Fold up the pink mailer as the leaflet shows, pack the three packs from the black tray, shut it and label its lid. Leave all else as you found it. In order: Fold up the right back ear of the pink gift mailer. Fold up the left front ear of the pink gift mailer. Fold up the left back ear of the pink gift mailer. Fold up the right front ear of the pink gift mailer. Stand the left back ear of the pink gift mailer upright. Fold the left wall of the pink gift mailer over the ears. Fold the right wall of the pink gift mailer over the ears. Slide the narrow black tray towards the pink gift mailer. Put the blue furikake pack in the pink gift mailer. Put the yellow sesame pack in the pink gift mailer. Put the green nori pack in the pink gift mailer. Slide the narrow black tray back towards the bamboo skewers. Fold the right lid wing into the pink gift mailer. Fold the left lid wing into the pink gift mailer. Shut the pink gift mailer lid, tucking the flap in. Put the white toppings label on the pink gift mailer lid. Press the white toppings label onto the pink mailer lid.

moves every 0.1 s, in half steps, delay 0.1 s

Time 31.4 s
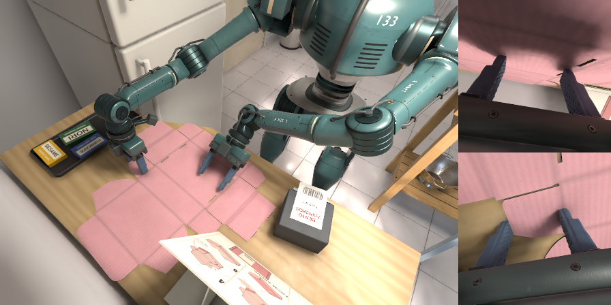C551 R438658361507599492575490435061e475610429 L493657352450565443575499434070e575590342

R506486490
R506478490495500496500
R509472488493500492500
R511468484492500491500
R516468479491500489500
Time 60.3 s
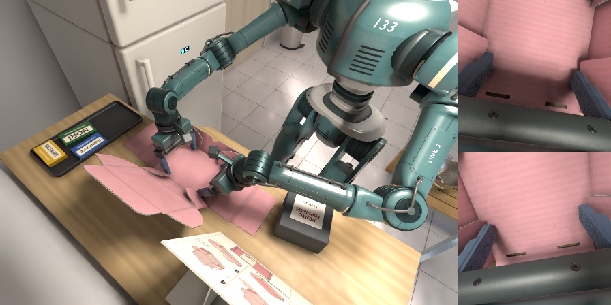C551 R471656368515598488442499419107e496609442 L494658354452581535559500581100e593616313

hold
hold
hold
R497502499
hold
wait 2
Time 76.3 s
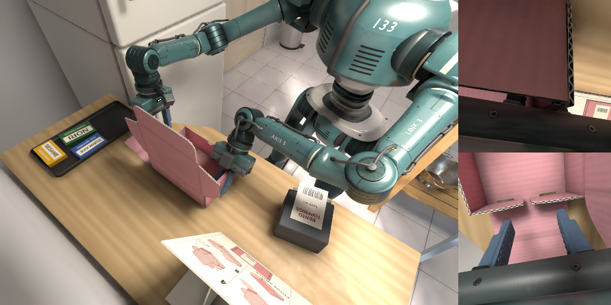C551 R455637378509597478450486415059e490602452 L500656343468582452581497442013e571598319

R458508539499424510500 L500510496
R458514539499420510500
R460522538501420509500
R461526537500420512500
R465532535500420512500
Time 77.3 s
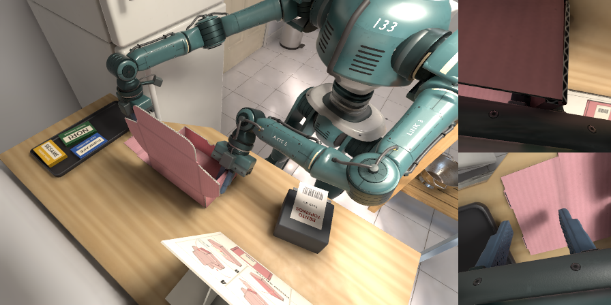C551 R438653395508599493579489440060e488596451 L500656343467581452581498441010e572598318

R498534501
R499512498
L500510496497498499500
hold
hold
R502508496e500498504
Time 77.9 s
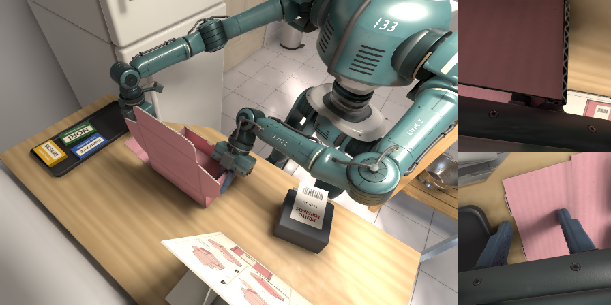C551 R437657395508599493581490442059e489598449 L500656343467581452581498441010e572598318

R506506494e500498507
R510506489
R513504487
R512502488
R508500493
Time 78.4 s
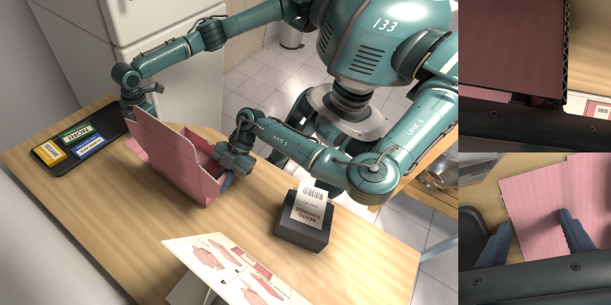C551 R439658394507600493581490442060e489598450 L500656343467581452581498441010e572598318

R508494493
R508488493
R508478493496500498500
R508468490495500496500
R512462488496500493500
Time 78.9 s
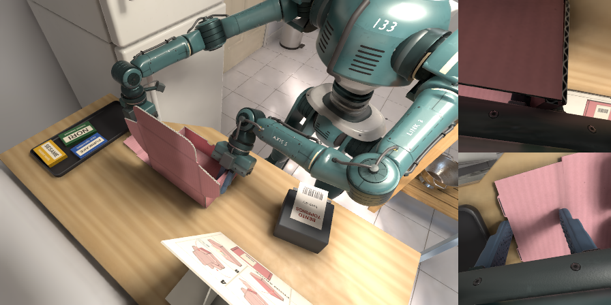C551 R439655394507599493581490442061e488598451 L500656343467581452581498441010e572598318

R514460485495500491500
R519460482495498491500
R523462480496498493500
R530470476
R533480474
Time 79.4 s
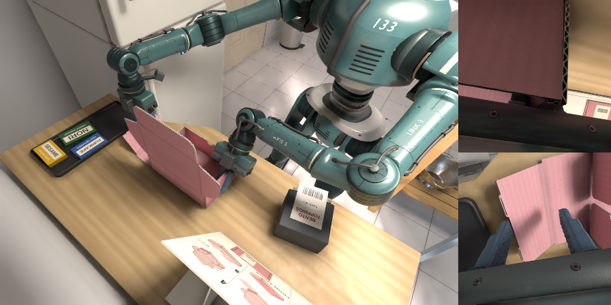C551 R442644391511599490581485443061e487595452 L500656343467581452581498441010e572598318

R535488473
R538494471
R542502468
R544506467498500497500
R542500468
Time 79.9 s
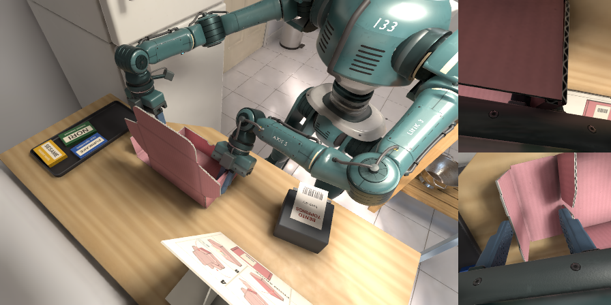C551 R452639385511599490581485443060e487596452 L500656343467581452581498441010e572598318

R531488475499500498460
R486470508501500502460
R436464545505500504460e485462511
R407478566505500504460e485458514
R404502570506500506462
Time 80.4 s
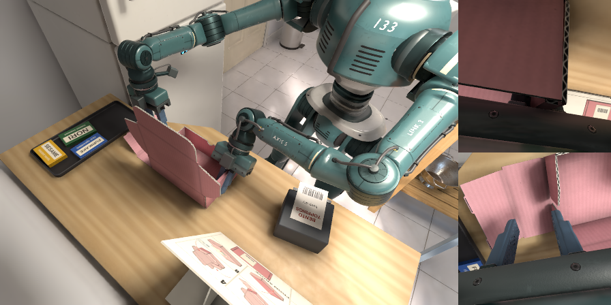C551 R451634385510599491581487443038e487594452 L500656343467581452581498441010e572598318

R419538559506500506500
R435570547505500509500
R462598527505500509500
R485608511505500509500
R498572501
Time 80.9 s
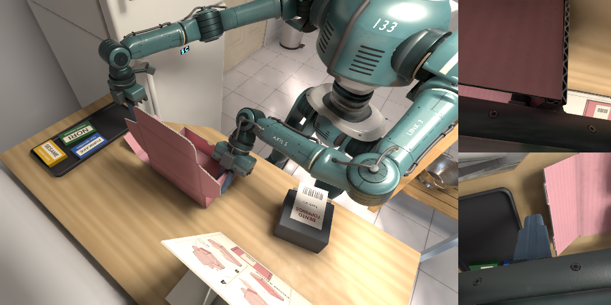C551 R432647399504600495581494442000e486593451 L500656343467581452581498441010e572598318

hold
R499502498
hold
R500502496502500499513
R505498481
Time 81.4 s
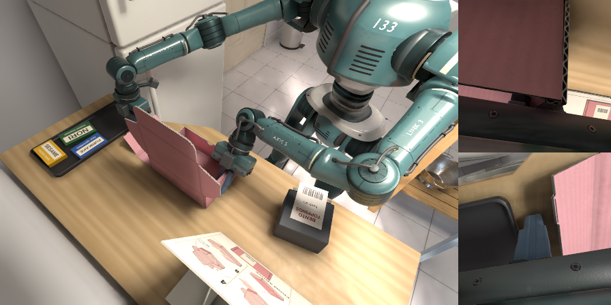C551 R431656399501600497581497442000e488596450 L500656343467581452581498441010e572598318

R514492464498500501525
R523484461494500506500
R530474464489500509521
R528458469484500512500
R525448471482500513518e495500551
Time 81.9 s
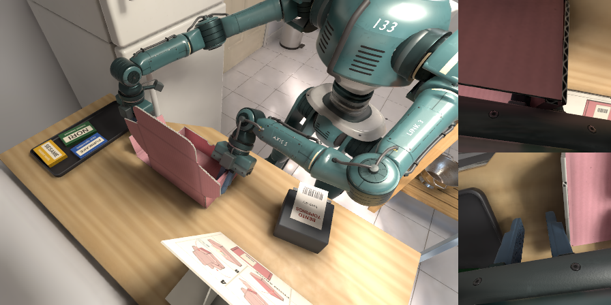C551 R436652392498600493581497442034e488597452 L500656343467581452581498441010e572598318

R527446470481500511500
R531450466481500511517
R534462464480500514500
R538472459477500516500
R542484457477500516500
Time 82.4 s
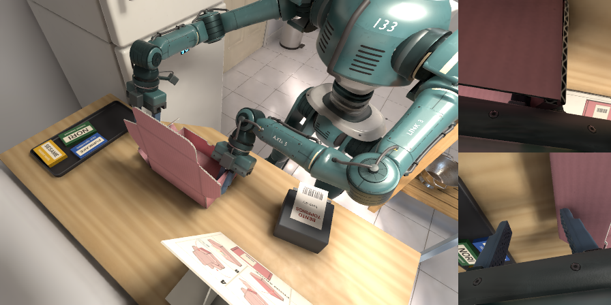C551 R445638384485596475581498442063e488598463 L500656343467581452581498442010e572598318

R547496454479500515500
R545508455479500515500
R542520457477500516500
R534530464480500514500
R528538472484500509492
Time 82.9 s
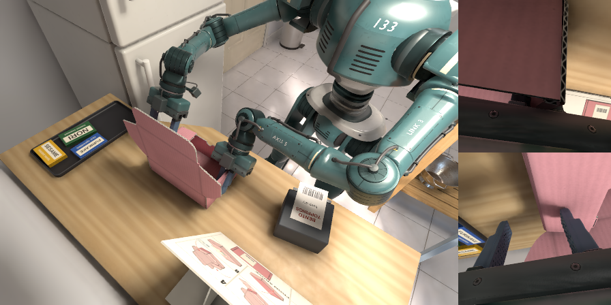C551 R457636373471585456581498442063e491606469 L500656343467581452581498442010e572598318

R516542484491500505500
R504542495498500501488
R497540502501500502500
R492540507503500501493
R491538508504500502500
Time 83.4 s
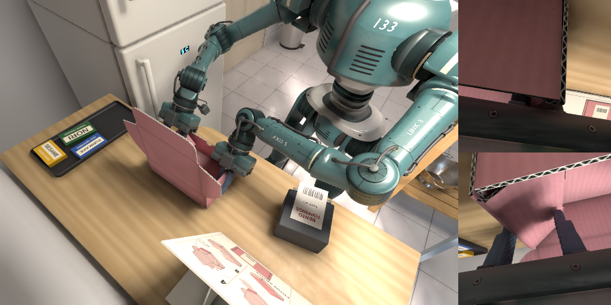C551 R461646369467580450581497442047e495612470 L500656343467581452581498442010e572598318

R491532505504498502495
R491522505504500502500
R493514504502500503490
R493506504502500503500
R491502505504500502490
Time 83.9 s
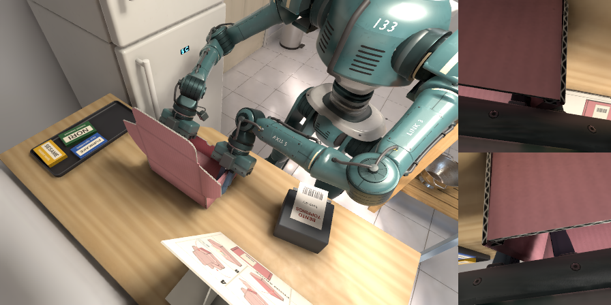C551 R460652370465580451581500442029e496614470 L500656343467581452581498442010e572598318

R490500506505500504490
R488502507506502506490
R490502506507502508490
R492506502508502509491
R496514500e497498495
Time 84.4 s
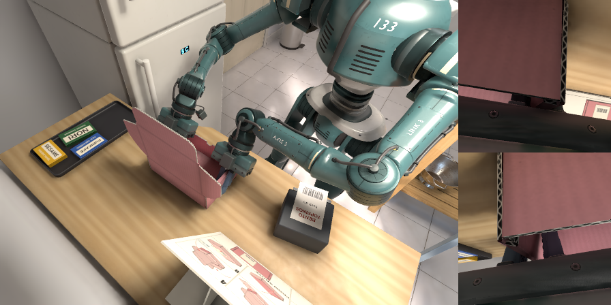C551 R458652371464580452582502442016e496613471 L500656343467581452581498442010e572598318

R499524498505500504500
R500532500
R500538500504500502497
R500536500504502500505
hold
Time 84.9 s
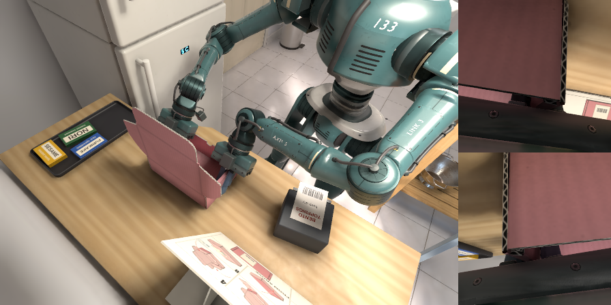C551 R458653371462579452582504442012e496613471 L500656343467581452581498442010e572599318

R500532500505500501500
hold
hold
R498536501506502503507
R499540503508502505500
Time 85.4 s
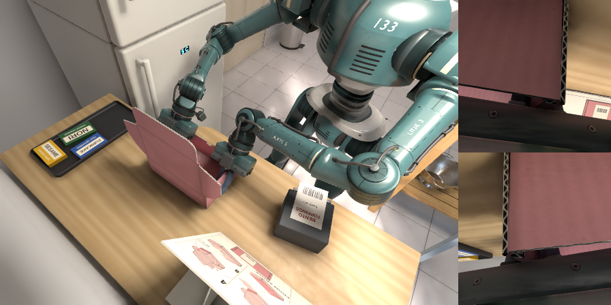C551 R458654371462579452582504442012e496613471 L500656343467581452581498442010e572599318

R498544504509502507507
R498546504510502508507
R497546502511502510507
R495546503512504512507
R496546505512506512507
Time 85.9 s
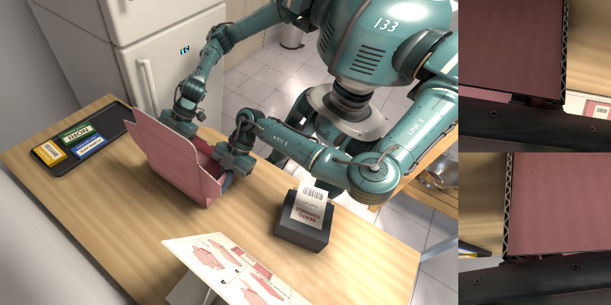C551 R457654372460579454582509444014e496613470 L500656343467581452581498442010e572599318

R496546505511506515507
R496544505510506513507
R497544502507508508507
R498540501503508501507
R500536500497506495510
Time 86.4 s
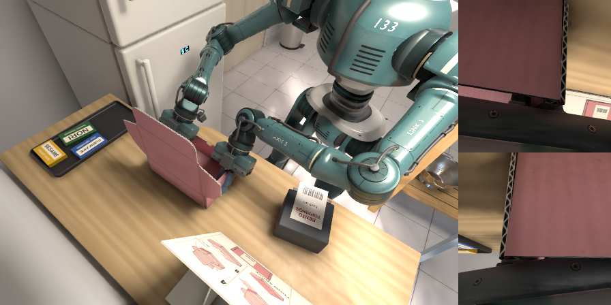C551 R457654372457579457582514444017e496613469 L500656343467581452581498442010e572599318

R500526500493504488503
R500516500490504487500
R497514499
L499510498
R497514499
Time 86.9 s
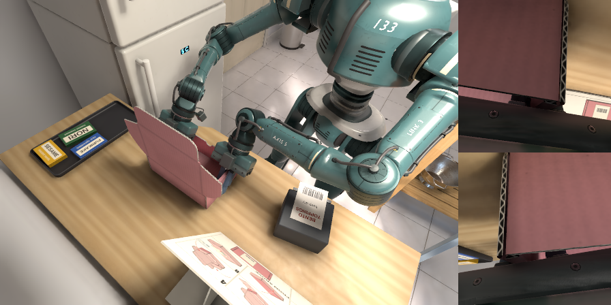C551 R458655372463581455581504442020e496613470 L500656343467581452581498442010e572599318

R497514499
hold
hold
R495506496492498495496 L496502498497498499500
R495498491490498492500 L496496498
R492498495492498495496 L496494498
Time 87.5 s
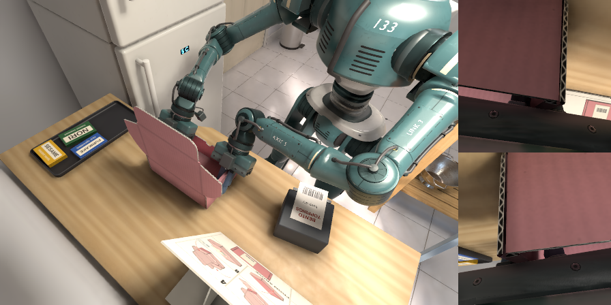C551 R458654371465581453582501442016e496613470 L500656343468581452581498442010e571599318

R495500496495498499496 L499496498498498501500
R499500498498500501496
R502502499 L499500498498500501500
R508502502498504501497 L501500497498504501500
R517500506498510501500 L504500495498508501500
